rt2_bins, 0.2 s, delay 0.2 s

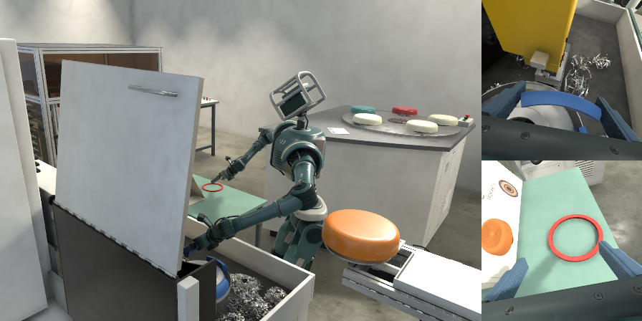R 438 -420 896, 58 -51 -64, -65 -76 1, 110. L 498 467 964, 64 -46 -62, -59 -80 -1, 107. Base. Camera 346 1738 1747, -2 -95 -32, -100 1 3

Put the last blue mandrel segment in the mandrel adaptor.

0 128 128 128 128 128 128 0 130 142 124 134 137 125 31 128 128 128
